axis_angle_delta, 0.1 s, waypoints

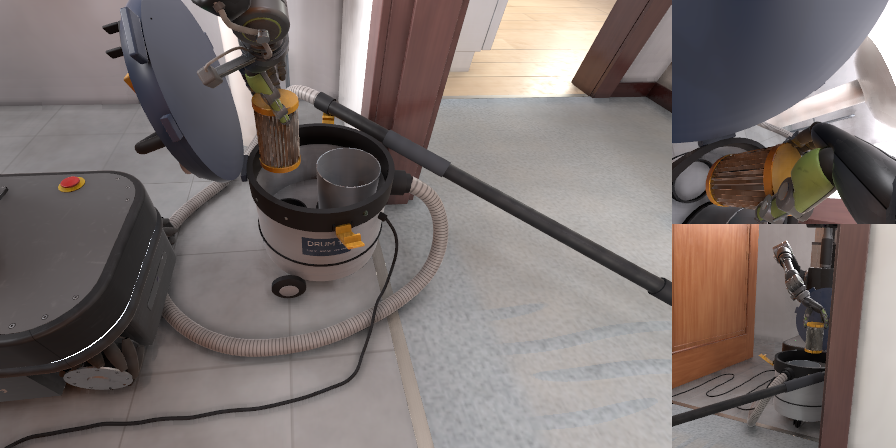R 486 119 422, 30 13 -95, -41 91 0, 73, tips 16 4 114, 25 94 112, 6 93 115, -11 89 111, -29 88 95. Camera 522 -432 704, 11 68 -73, 99 -12 4

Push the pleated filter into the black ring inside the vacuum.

position: 0.1 1.0 -9.0; rotation: 0.09 -0.20 -0.98 2.6; gripper: 5.8; thumb: 0.2 2.3 0.0; index: -0.1 -1.0 0.2; middle: 0.0 -0.5 0.0; ring: 0.0 -0.1 0.0; little: 0.0 0.1 0.0
